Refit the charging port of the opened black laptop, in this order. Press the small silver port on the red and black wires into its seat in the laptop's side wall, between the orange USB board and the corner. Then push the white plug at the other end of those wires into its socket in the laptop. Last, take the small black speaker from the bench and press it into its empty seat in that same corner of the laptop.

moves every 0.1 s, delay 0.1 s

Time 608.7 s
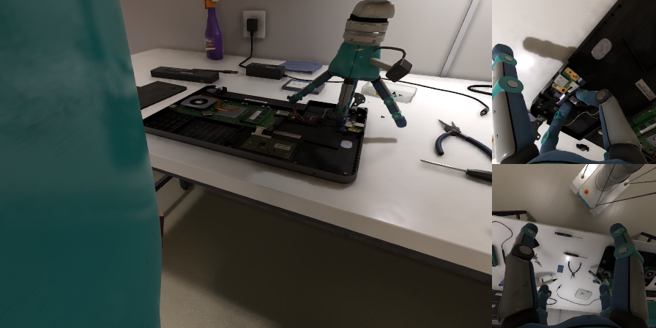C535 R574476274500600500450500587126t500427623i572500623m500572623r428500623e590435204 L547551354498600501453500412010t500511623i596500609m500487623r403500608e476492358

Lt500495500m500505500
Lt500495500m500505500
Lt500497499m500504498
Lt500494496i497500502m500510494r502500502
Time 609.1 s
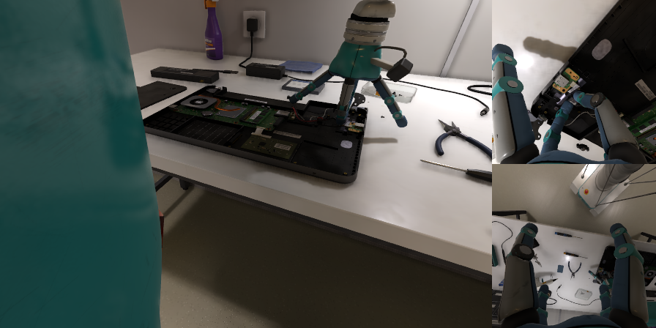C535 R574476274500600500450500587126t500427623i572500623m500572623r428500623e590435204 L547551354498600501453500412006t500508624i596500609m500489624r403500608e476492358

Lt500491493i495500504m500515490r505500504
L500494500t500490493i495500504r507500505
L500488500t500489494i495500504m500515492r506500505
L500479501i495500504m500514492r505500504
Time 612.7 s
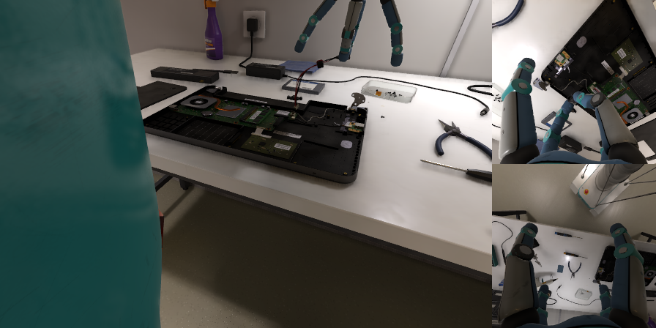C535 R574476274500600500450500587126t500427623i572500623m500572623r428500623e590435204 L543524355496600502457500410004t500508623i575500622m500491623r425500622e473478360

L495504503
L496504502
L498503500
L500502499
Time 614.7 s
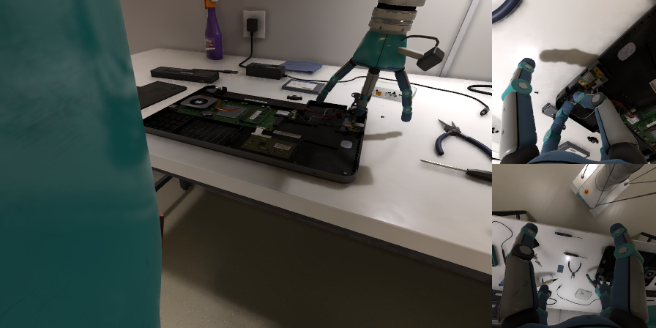C535 R574476274500600500450500587126t500427623i572500623m500572623r428500623e590435204 L556549357495600503457500410004t500508623i575500622m500491623r425500622e486491355

hold
hold
hold
L499499499
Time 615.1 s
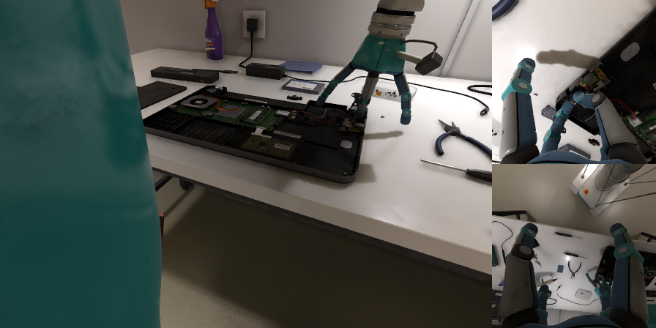C535 R574476274500600500450500587126t500427623i572500623m500572623r428500623e590435204 L557549357495600502457500410004t500508623i575500622m500491623r425500622e486491355

hold
hold
hold
hold
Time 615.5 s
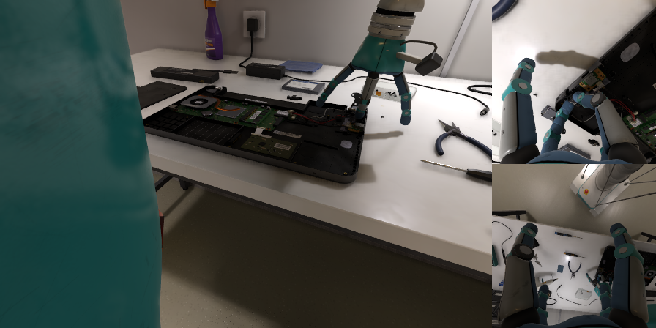C535 R574476274500600500450500587126t500427623i572500623m500572623r428500623e590435204 L557550357495600502457500410004t500508623i575500622m500491623r425500622e486491355

hold
hold
L500499500
L500500500500499500500
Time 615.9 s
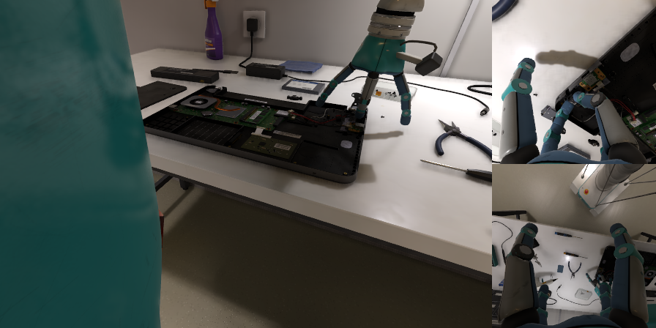C535 R574476274500600500450500587126t500427623i572500623m500572623r428500623e590435204 L557550357495600502457500410004t500508623i575500622m500491623r425500622e486491355

hold
L499500499
L499501499
hold
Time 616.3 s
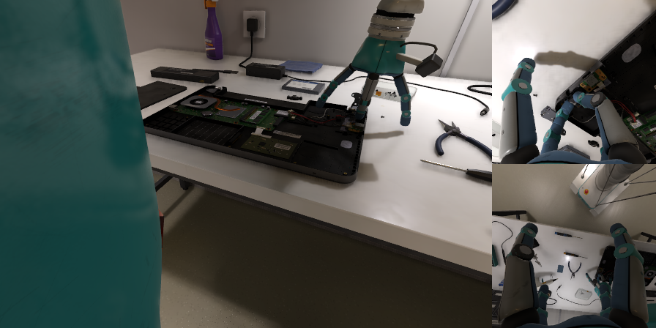C535 R574476274500600500450500587126t500427623i572500623m500572623r428500623e590435204 L557550357495600502458500409004t500508623i575500622m500491623r425500622e486491355

L499500500
hold
hold
L500500500
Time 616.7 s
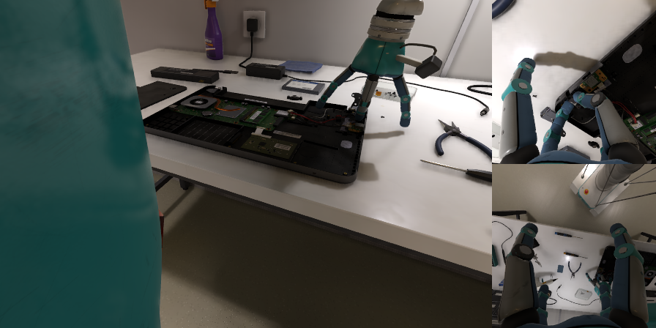C535 R574476274500600500450500587126t500427623i572500623m500572623r428500623e590435204 L557551357495600502458500409004t500508623i575500622m500491623r425500622e486492355

hold
L501499499
L501499499
hold
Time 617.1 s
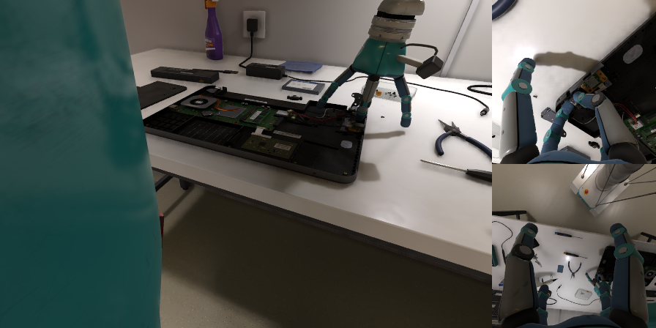C535 R574476274500600500450500587126t500427623i572500623m500572623r428500623e590435204 L557551356495600502458500409004t500508623i575500622m500491623r425500622e487492355

hold
hold
hold
hold
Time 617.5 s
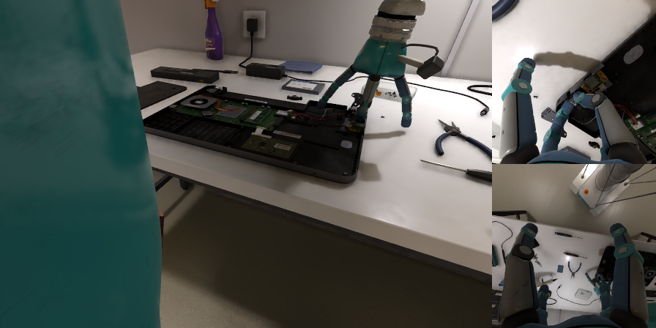C535 R574476274500600500450500587126t500427623i572500623m500572623r428500623e590435204 L557551356495600502458500409004t500508623i575500622m500491623r425500622e487492355

L500500500
hold
L499501499t500489493m500513493
hold
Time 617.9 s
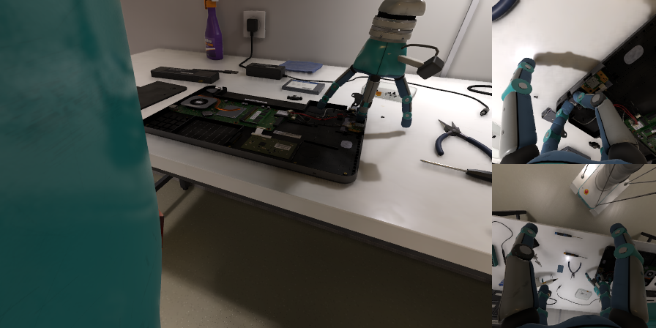C535 R574476274500600500450500587126t500427623i572500623m500572623r428500623e590435204 L557551356495600502458500409004t500508623i575500622m500491623r425500622e487492355

L499501500
hold
hold
L499500500
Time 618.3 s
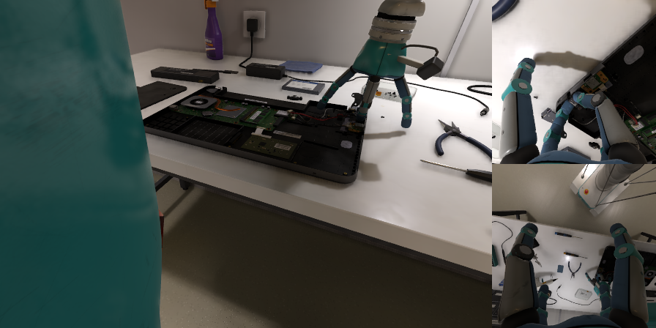C535 R574476274500600500450500587126t500427623i572500623m500572623r428500623e590435204 L557551356495600502458500409004t500508623i575500622m500491623r425500622e487492355

L499499499
L500498499
hold
L499500499
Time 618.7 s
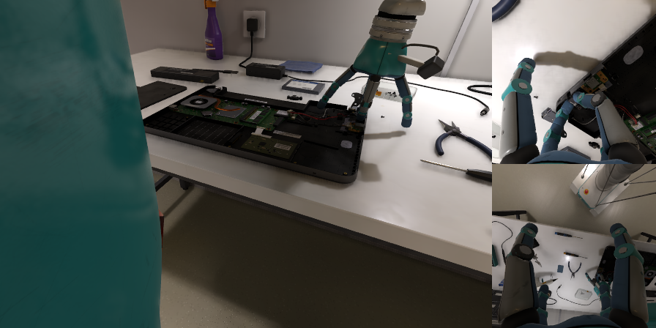C535 R574476274500600500450500587126t500427623i572500623m500572623r428500623e590435204 L557551356495600502458500409004t500508623i575500622m500491623r425500622e487492355

hold
L499501500
hold
L499500500
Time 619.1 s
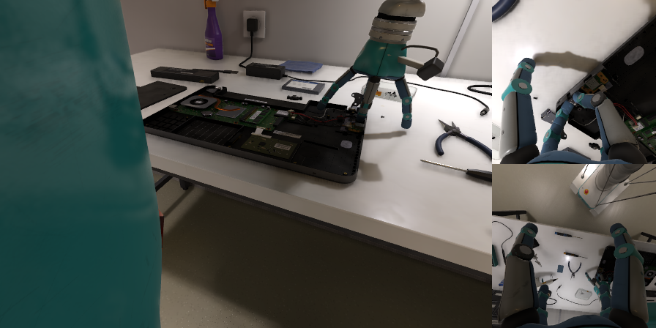C535 R574476274500600500450500587126t500427623i572500623m500572623r428500623e590435204 L557551356495600502458500409004t500507622i575500622m500490623r425500622e487492355

hold
hold
Lt500495497m500508496
Lt500501500m500501500
Lt500501500m500498500
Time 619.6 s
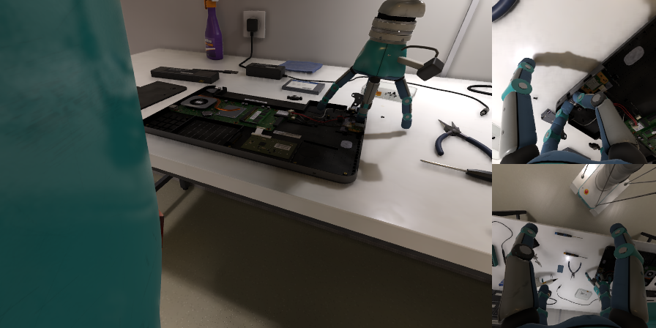C535 R574476274500600500450500587126t500427623i572500623m500572623r428500623e590435204 L557551356495600502458500409004t500508623i575500622m500490623r425500622e487492355

Lt500502500m500497500
hold
hold
Lm500497501
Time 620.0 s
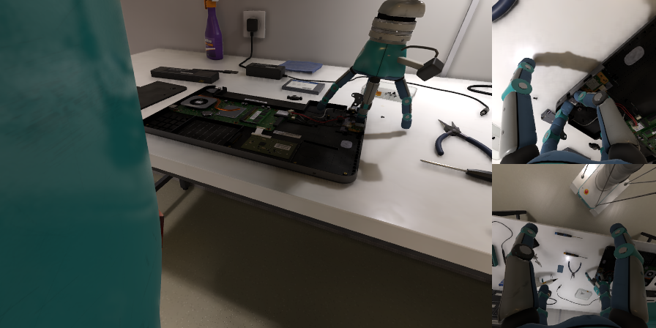C535 R574476274500600500450500587126t500427623i572500623m500572623r428500623e590435204 L557551356495600502458500409007t500510623i575500622m500490622r425500622e487492355

Lm500496501
L500496500
L500491501t500501500m500496502
L500489501
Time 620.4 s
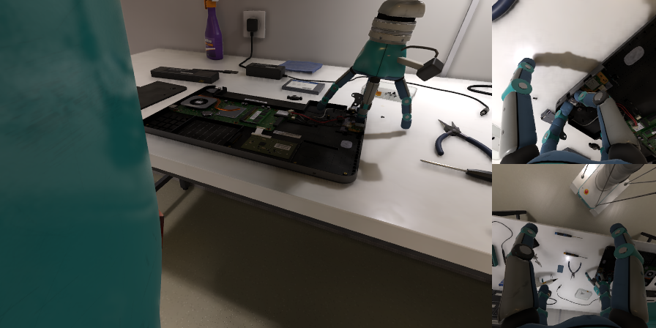C535 R574476274500600500450500587126t500427623i572500623m500572623r428500623e590435204 L557551356495600502458500409010t500510623i575500622m500487623r425500622e487491355

Lt500501500i509500495m500500501r491500495
Lt500501500i512500494m500501499r488500493
Lt500501500i512500493m500502499r488500493
Li511500493r489500493
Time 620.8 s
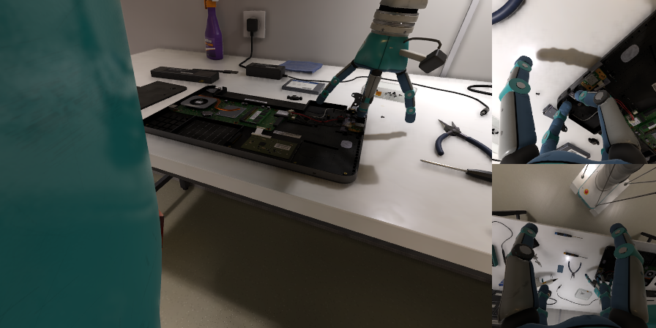C535 R574476274500600500450500587126t500427623i572500623m500572623r428500623e590435204 L557549357495600502458500409012t500511623i584500618m500486624r417500618e487491355

Lt500496501i511500492m500505500r488500491
Lr491500493
Lt500496500m500505500
Lt500494500m500506500
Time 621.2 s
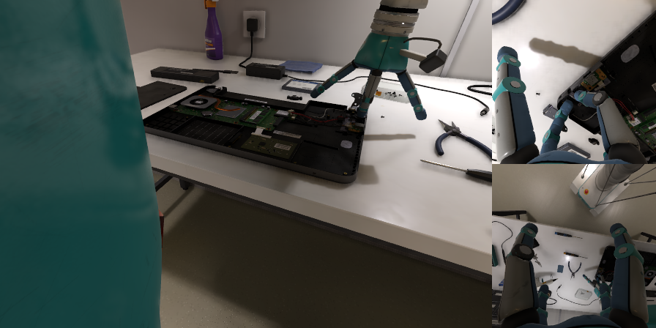C535 R574476274500600500450500587126t500427623i572500623m500572623r428500623e590435204 L557549357495600502458500409005t500509624i595500610m500490623r405500610e487491355

Lt500495500m500506500
hold
L499500499t500495497i499500501m500508496r501500501
L499503500t500495497i497500503m500507496r503500503
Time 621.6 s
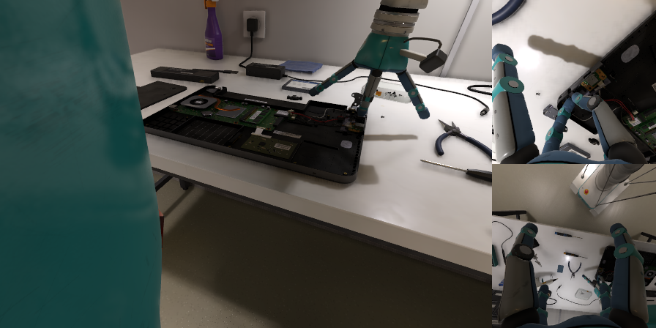C535 R574476274500600500450500587126t500427623i572500623m500572623r428500623e590435204 L557549356495600502458500409000t500505624i596500609m500494624r404500608e487491355

L499505500
L499506500t500495498m500507497r503500503
L499509500t500494497i497500502m500509496r503500503
L499512500i497500503r504500503
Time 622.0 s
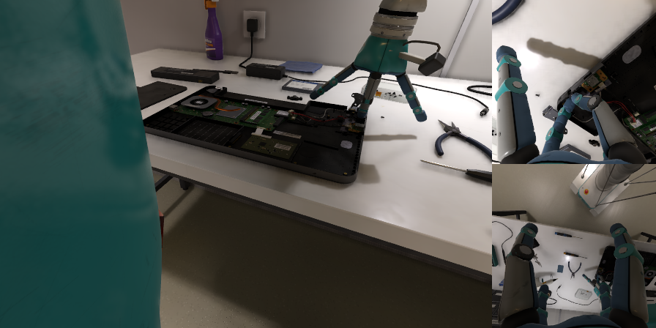C535 R574476273501600501450500587126t500427623i572500623m500572623r428500623e590435204 L558550357496600503458501409000t500504623i593500611m500495624r407500611e487491355

L499514500
Li495500503r502500502
Li496500503r504500502
hold
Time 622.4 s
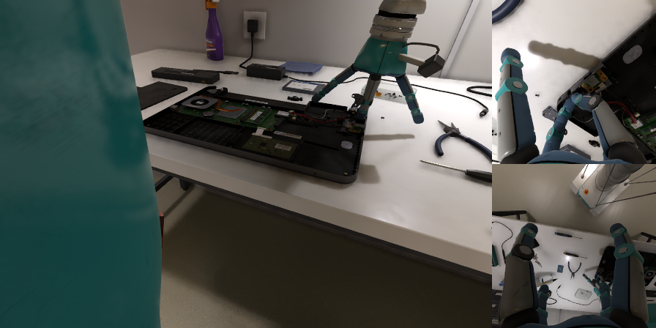C535 R574476274501600501450500587126t500427623i572500623m500572623r428500623e590435204 L558550357496600503458501409000t500504623i588500615m500495624r410500614e488492355

Li496500503r503500502
L499509500t500495497i497500501m500507496r500500501
L499503500t500502499i503500498m500499498r496500497
L499495500t500510500i508500494m500491500r492500494
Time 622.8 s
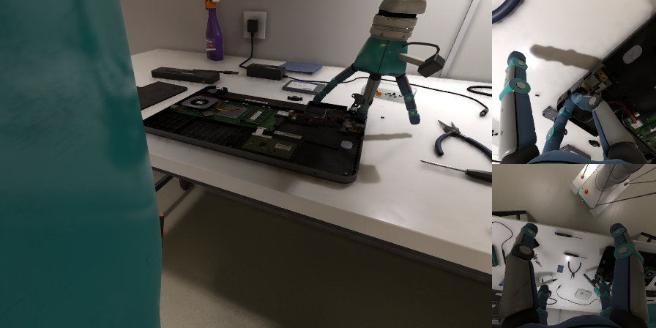C535 R575476274500600500450500587126t500427623i572500623m500572623r428500623e590435204 L558550357496600503458500409000t500505623i585500617m500495623r412500616e488491356

L498488500500499500500t500512500i511500492m500488500r492500494
L496478500500493499500i506500495r493500494
L493472500499483497500
L490472501499471496500i503500497e484494506
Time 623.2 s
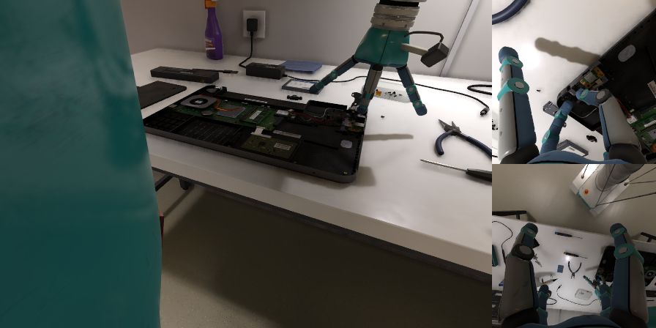C535 R574476274500600500450500587126t500427623i572500623m500572623r428500623e590435204 L556542357497600502469501405018t500516623i594500610m500484623r406500610e485488357

L487479501499461496500
L486486502500455498500r498500498
L487492502500453499500r498500498
L488496500500452499500r498500498
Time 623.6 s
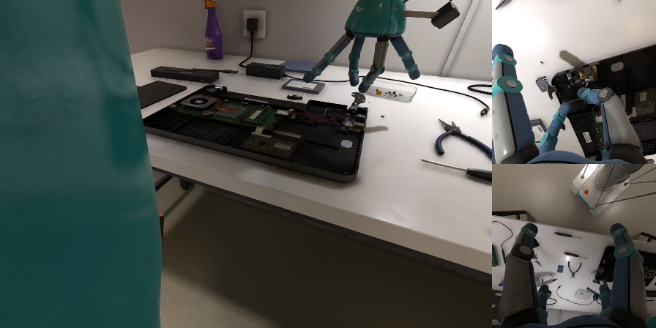C535 R574476274500600500450500587126t500427623i572500623m500572623r428500623e590434204 L551536358500600500523500403020t500517623i596500609m500483623r407500612e478487358

L487497501500452500500r498500498
L487498501500452500500r498500498
L487498501500451500500r498500498
L487498501500451500500
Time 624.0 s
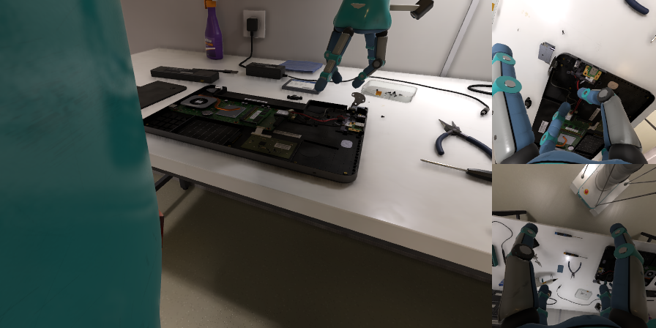C535 R574476274500600500450500587126t500427623i572500623m500572623r428500623e590435204 L546535358500600500581500442020t500517623i596500608m500483623r409500613e473487359

L487498501500452499500
L487499501500452499500
L487500501500451500500e489505500
L488500501500451500500e489505500
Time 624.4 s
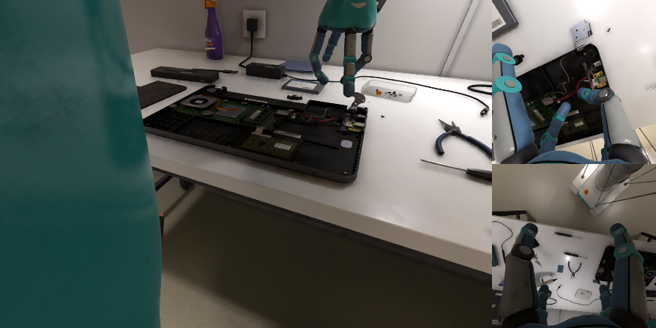C535 R574476274500600500450500587126t500427623i572500623m500572623r428500623e590434204 L541535359500600500599500510020t500517623i596500608m500483623r410500614e468488360

L488501501500452500500e489504500
L483503502500455500500
L475509503500460500500
L472512503500468500500
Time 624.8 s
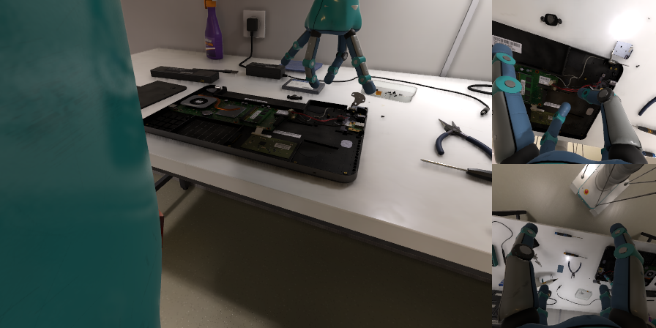C535 R574476274500600500450500587126t500427623i572500623m500572623r428500623e590435204 L534537360500600500570500571020t500517623i596500608m500483623r410500614e460489360

L476511503500478500500
L485507502500487500500
L493502501500494500500
hold
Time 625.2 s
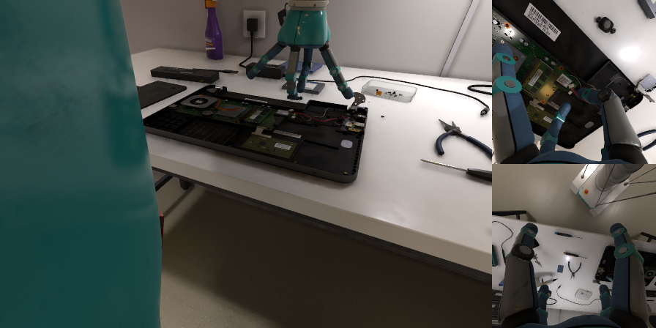C535 R574476274500600500450500587126t500427623i572500623m500572623r428500623e590435204 L526541361500600500546500589020t500517623i596500608m500483623r410500614e453488359

L500499499
hold
L499502500501508501500t500498499i500500501m500503498r494500495
L498508500503521502500t500495498i496500503m500507497r496500497
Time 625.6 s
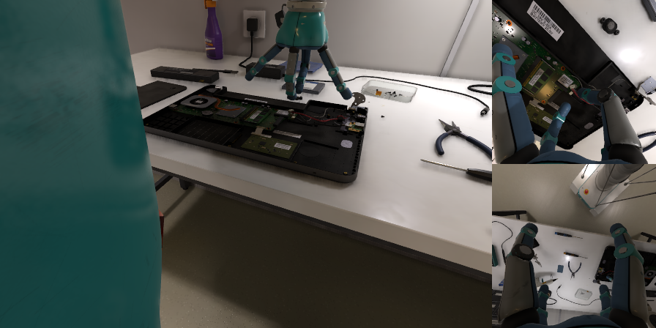C535 R574476274500600500450500587126t500427623i572500623m500572623r428500623e590435204 L526542361500600500547500588020t500517623i596500608m500483623r410500614e453489359

L498511500503529503500t500499499i499500501m500502499r494500495
L499511500503530504500t500497499i498500502m500505498r498500498
L499510500502522503500i499500501r501500501
L499509500502511502500i498500502r504500503
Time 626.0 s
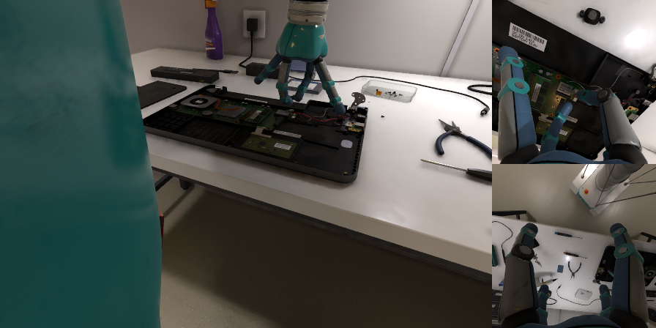C535 R574476274500600500450500587126t500427623i572500623m500572623r428500623e590435204 L525547361496600505579500561011t500513622i593500611m500489621r406500610e455490359

L499507500501504501500i497500503r505500504
L499507500501502500500t500502502i504500497m500496503r497500497
L499505500501502500500t500500501i504500496m500499501r496500497
Lt500498500i502500498m500502500r501500500
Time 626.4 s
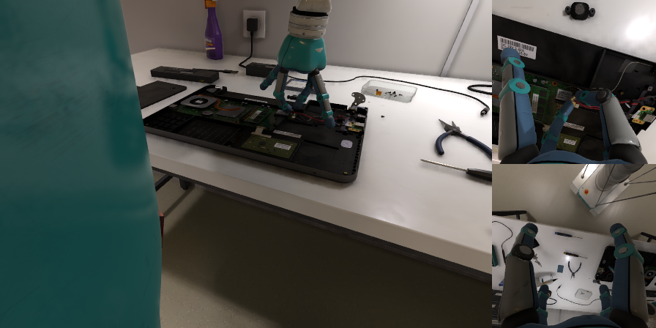C535 R574476274500600500450500587126t500427623i572500623m500572623r428500623e590435204 L525551361495600507582500557011t500513622i592500612m500488622r407500611e455491359

Lt500502501i503500497m500497502r497500497
Lt500502501m500497502r498500498
L499499499i504500497m500496502
Lt500496501i505500495m500502502
